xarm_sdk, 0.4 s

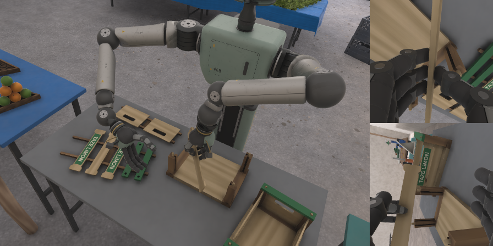R 550 -139 1019, 18 94 -30, 26 -34 -91, 99, tips 0 -59 145, 23 58 147, 0 58 147, -23 58 146. L 436 17 1031, -6 -14 -99, 63 -77 7, 0, tips 0 10 144, 23 -8 146, 0 -8 146, -23 -8 146. Base. Camera 1062 263 1827, -65 -32 -69, -49 87 6
right.set_servo_cartesian([549.7, -139.2, 1019.3, -108.2, -17.7, -5.3])
right.set_gripper_position(670)
right.move_thumb(0.0, -59.2, 145.0)
right.move_index(23.0, 58.1, 146.6)
right.move_middle(0.0, 58.0, 146.8)
right.move_ring(-23.0, 57.9, 146.4)
left.set_servo_cartesian([436.0, 16.8, 1031.4, 175.7, 7.8, 38.9])
left.set_gripper_position(0)
left.move_thumb(0.0, 9.8, 144.3)
left.move_index(23.0, -8.1, 146.2)
left.move_middle(0.0, -7.9, 146.1)
left.move_ring(-23.0, -7.5, 146.2)
base.move(0.0, 0.0, 0.0)

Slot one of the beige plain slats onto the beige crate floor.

right.set_servo_cartesian([550.3, -138.8, 1018.2, -108.1, -17.6, -5.3])
right.move_thumb(0.0, -60.4, 144.6)
right.move_index(23.0, 58.2, 146.3)
right.move_middle(0.0, 57.7, 146.1)
right.move_ring(-23.0, 57.8, 146.1)
left.set_servo_cartesian([438.7, 28.2, 1018.3, 183.8, 5.6, 67.0])
left.move_thumb(0.0, -15.5, 129.4)
left.move_index(23.0, 5.3, 139.9)
left.move_middle(0.0, 5.4, 139.9)
left.move_ring(-23.0, 6.1, 139.6)
base.move(0.1, 0.1, 0.0)
